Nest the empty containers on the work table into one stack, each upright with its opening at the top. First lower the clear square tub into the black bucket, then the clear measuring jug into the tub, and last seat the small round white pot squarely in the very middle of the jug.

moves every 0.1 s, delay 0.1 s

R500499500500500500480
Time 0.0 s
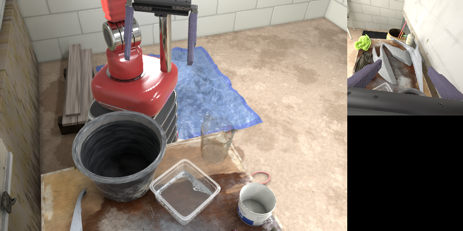C543 R495591393497555416401489497128

R501502500
R503508500502500501500
R507519499504500501500
R511530499505500501500
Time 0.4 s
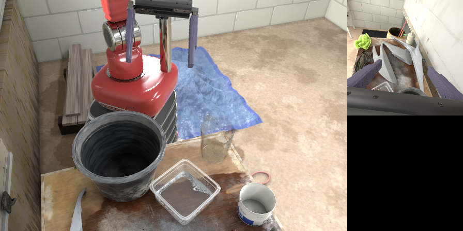C543 R495594393496556417401489497123

R515541498507501499500
R517547498509504497500
R518552498510507495500
R518553499510510493500
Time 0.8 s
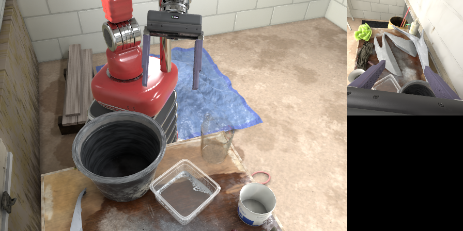C543 R502612392494565424400491500108

R517553499510512492500
R516552499510513491500
R515551499509514492500
R513551500508515493500
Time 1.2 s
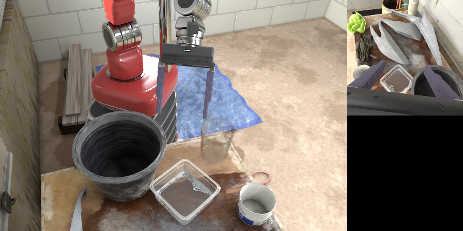C543 R509634392490576435402502517108

R512552500508515493500
R511551500508516494500
R511550500507516495500
R510550501507516495500
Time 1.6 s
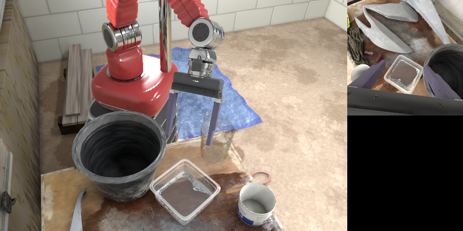C543 R513654391485583446407507537108

R508551501506517495500
R506551501506517496500
R505552502506516498500
R504553502506514499500
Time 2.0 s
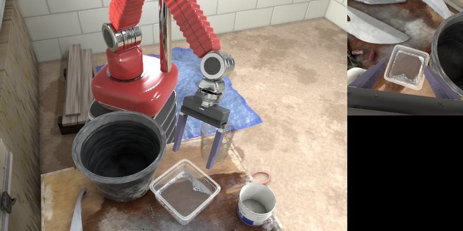C543 R517678392478589460422508562108

R503550502505510501500
R502544501504506502500
R501533501503503502500
R500522501502501501500
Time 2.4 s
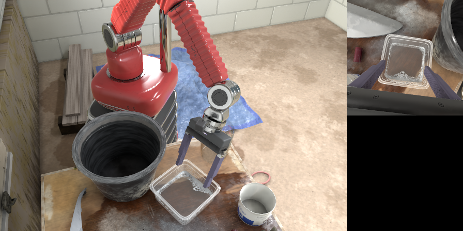C543 R518699392471591470431502572108

R499511501
R499504501501500500500
hold
hold
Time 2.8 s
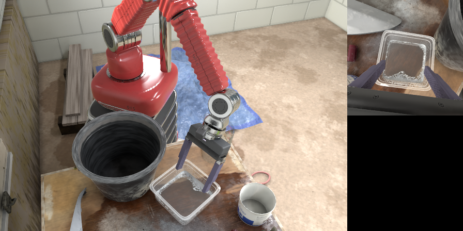C543 R518703392471591472431500573108

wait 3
R501497500
hold
R500498500
hold
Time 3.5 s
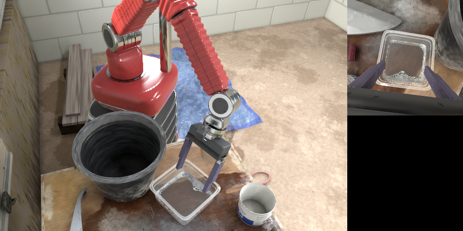C543 R518703392471591472431500573108

hold
R498502498
R495506496
R492513494
R491517493
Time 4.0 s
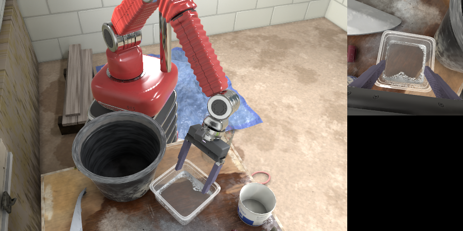C543 R517704391471591472431500573108

R490521492
R491523492
R492522493
R494519494
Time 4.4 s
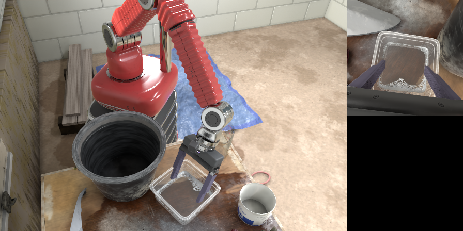C543 R513713388471591472431500573108

R495514495
R496511497
R497506498
R498504499499500500517
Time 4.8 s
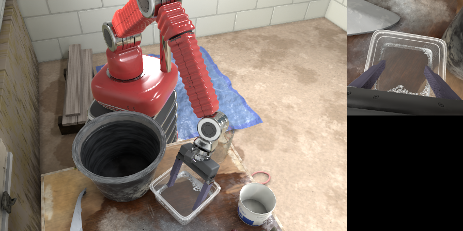C543 R511720386471591472431500573108

hold
hold
hold
hold
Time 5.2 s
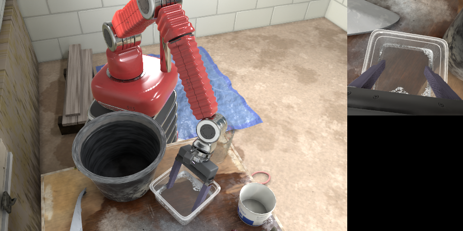C543 R511722386471591471431501573113

hold
hold
hold
R501496499
R503492499
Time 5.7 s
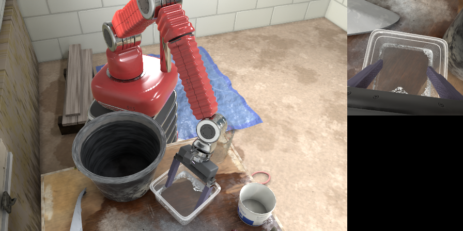C543 R511722386471591471431501573123

R507485498
R511477496
R514466494
R516458493
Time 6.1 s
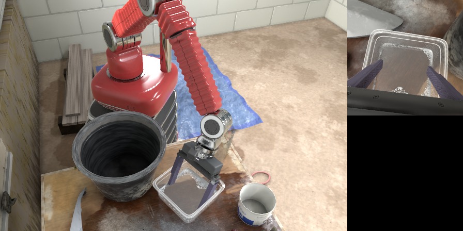C543 R514715384471591471431501573123

R518452493
R519449493
R519446493
R516447494
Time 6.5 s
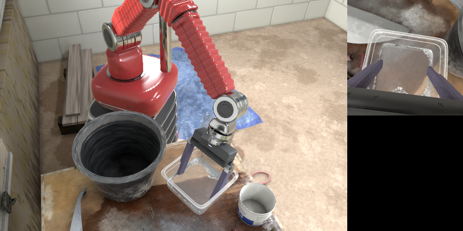C543 R521695381471591471431501573123

R506446498
R493449503500502500500
R476458509500504500500
R461472515500505500500
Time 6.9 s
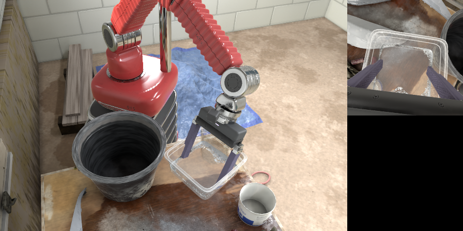C543 R522673381470591472433501574123

R451484520500506501500
R449493522500507501500
R448498521500507500500
R448499521501507500500
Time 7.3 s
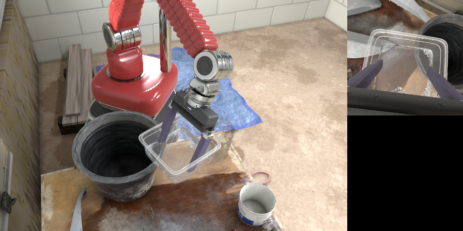C543 R502668389468591474439501579123

R448498522501507500500
R448498522500507501500
R448498522500506501500
R449499521500506501500
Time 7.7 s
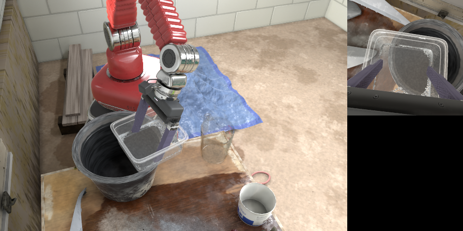C543 R480668398466591477447501585123

R454499519
R460499516500503500500
R471498512
R482498507
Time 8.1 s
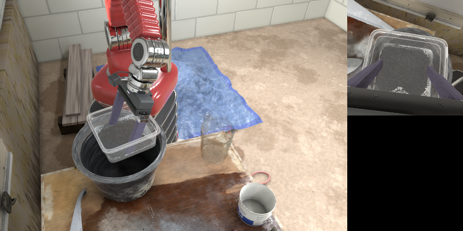C543 R461668406465591479452502588123

R492499504501500501500
hold
hold
hold
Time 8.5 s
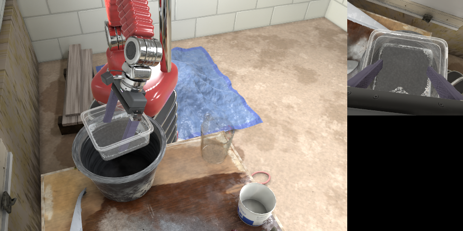C543 R458668407464591480452501588123

R500504500
R500511499
R500523499
R500533500
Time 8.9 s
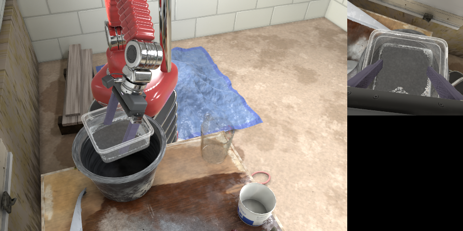C543 R458671407464591480452500588123

R500542501
R500546500
R500547501
R500544501
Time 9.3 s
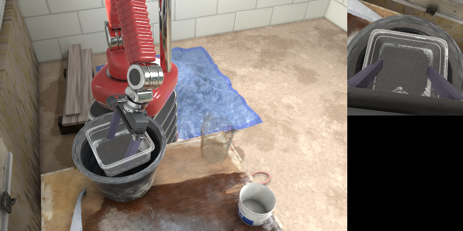C543 R458690407464591480452500588123

R500538501
R500531500
R500524500
R500519500
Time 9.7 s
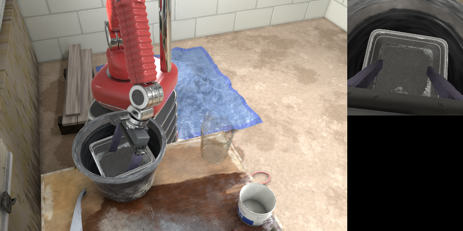C543 R458706407464591480452500588123

R500514501
R500510501
R500506500
R500503500
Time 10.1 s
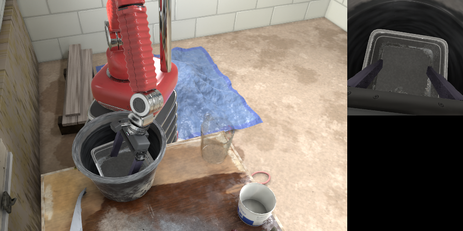C543 R458712407464591480452500588123

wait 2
R500500500500500500490
R500499500500500500490
R500499500500500500490
hold
R500498500500500500493
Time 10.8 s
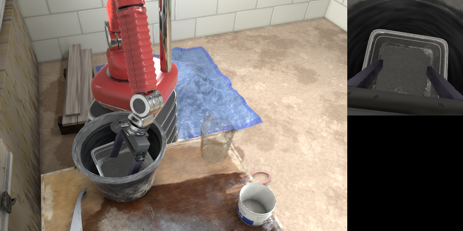C543 R458712407464591480452500588117

hold
hold
hold
R500496500
R500492500
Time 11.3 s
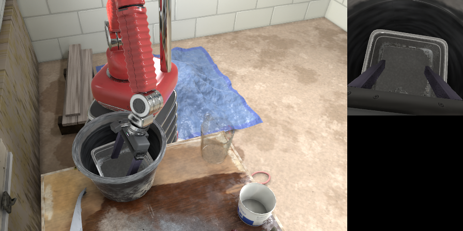C543 R458712407464591480452500588110

R501483500
R501475500500500500519
R500464500
R500456500498500500500
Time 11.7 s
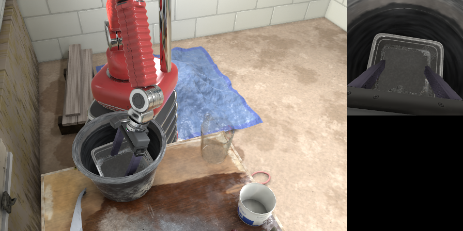C543 R458706407464591480452501588110

R502449499494499500500
R504446500491498499500
R511447502489495500500
R519452505488491502500
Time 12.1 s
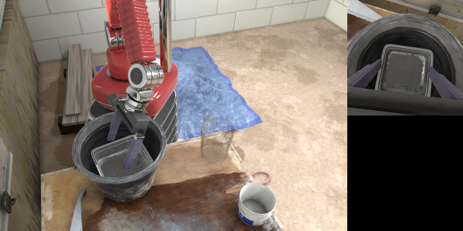C543 R459686407465590472451508587128

R527462509489487504500
R533472512491485505500
R537482514493484506500
R539490515494483506500
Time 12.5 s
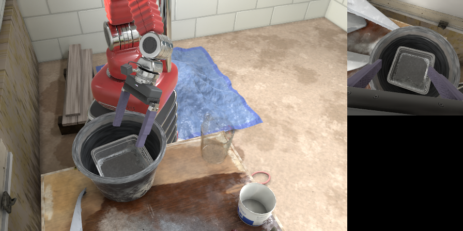C543 R469669410468582453436518575128

R539495516495483506500
R539498516495483506500
R539498516495483505500
R540498516495482504500
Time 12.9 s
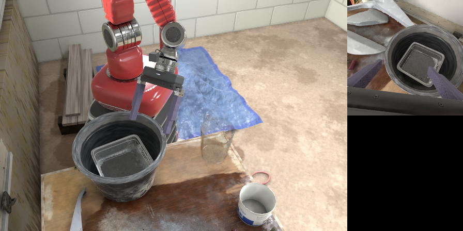C543 R486667417474575439418516555128

R541499516495482504500
R541501517495483504500
R542503517495483504500
R542505518496482504500
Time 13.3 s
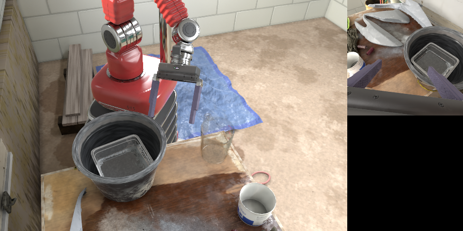C543 R503666423486568428406514532128

R544509518496481504500
R544513519496482504500
R544518520498483504500
R544522520499484505500
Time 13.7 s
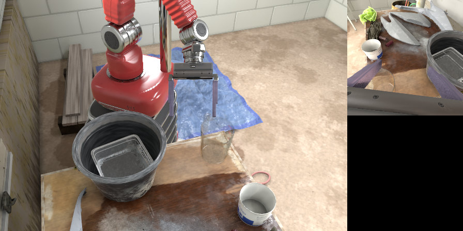C543 R521670431501563422401509505128

R539524518501487505500
R532524515502490504500
R521518510502494503500
R513512507501496502500
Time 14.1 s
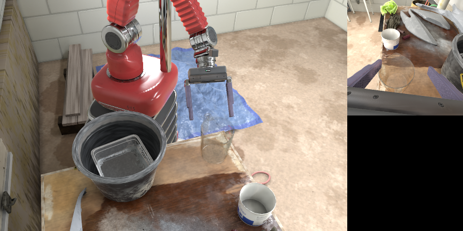C543 R538680439511563423401501487128

R506505503
hold
R500499500
hold
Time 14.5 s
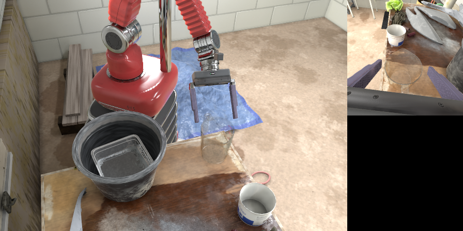C543 R541684441513564424401499483128

R500500500
R500503499
R500507498
R501513496500499500500
R502519494500498500500
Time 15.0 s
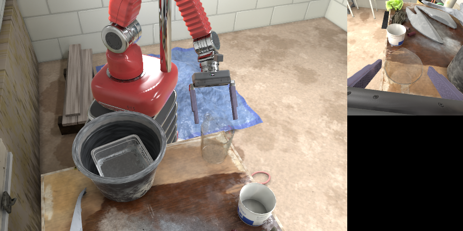C543 R541686440513564424401500483128

R503521491500498500500
R504520488500498500500
R503515487
R502510489
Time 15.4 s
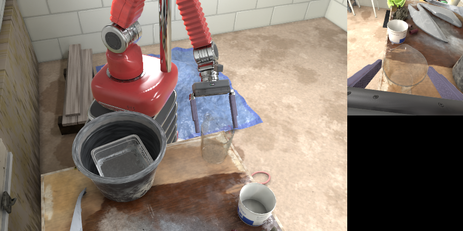C543 R543694437515564425402500481128

R502505493
R501503495
hold
hold
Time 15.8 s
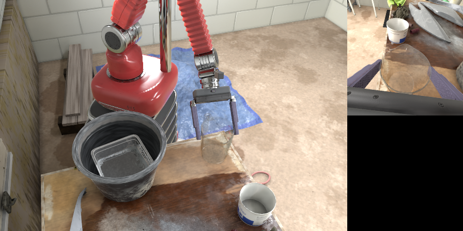C543 R543698433515564425402500480128

hold
R500499500500500500487
hold
hold
hold
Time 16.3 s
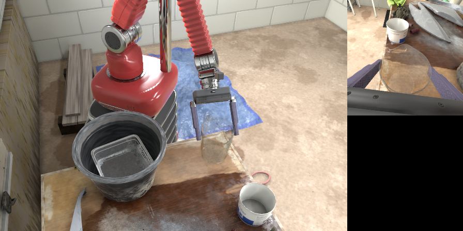C543 R543698433515564425402500480127

hold
hold
R500499501500500500496
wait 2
R500499500
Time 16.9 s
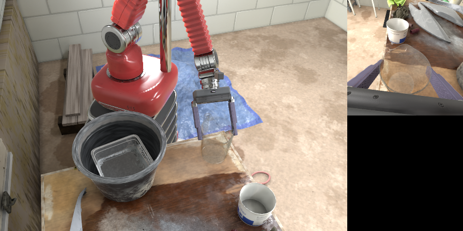C543 R543698433515564425402500480118

hold
R500497500
R500494500
R499487500
R497478499
R491468497
